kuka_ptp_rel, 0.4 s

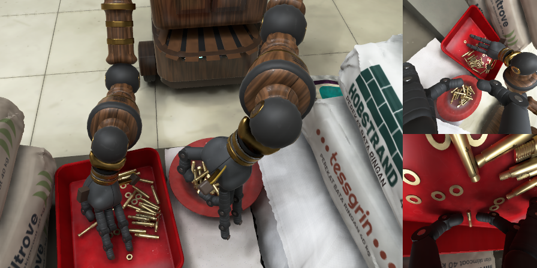R joints 26 4 89 -14 -97 -41, 645 -332 131, 30 -31 -90, 80 60 6, 21, tips 0 -20 129, 23 103 129, 0 18 131, -23 99 133. L joints 75 -19 31 28 -101 70, 703 -99 349, -10 -52 -85, -69 -58 44, 22, tips 0 21 129, 23 -101 131, 0 -19 131, -23 -101 131. Torso joints 21. Camera 1101 -125 992, -63 6 -77, 11 99 -1

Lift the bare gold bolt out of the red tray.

R: GRIP(7.1)
R: SET_thumb({thumb_x 0.0, thumb_y 2.3, thumb_z 0.8})
R: SET_index({index_x 0.0, index_y -0.4, index_z 1.3})
R: SET_middle({middle_x 0.0, middle_y -5.1, middle_z 0.0})
L: GRIP(22.4)
